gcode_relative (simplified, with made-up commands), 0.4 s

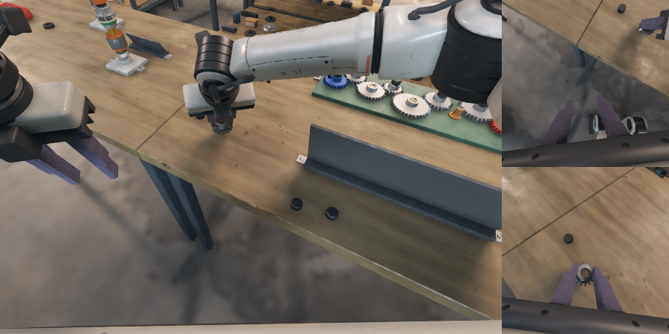R 595 65 882, 49 9 -87, 19 -98 0, 31. L 369 250 982, 17 3 -98, 17 -98 0, 48. Base. Camera 143 -1 1302, 59 -1 -81, -1 -100 0

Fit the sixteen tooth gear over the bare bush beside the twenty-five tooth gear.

T1 G91 G1 X5.6 Y-73.2 Z52.2 A0.1 B-0.2 C-2.3 S21.3
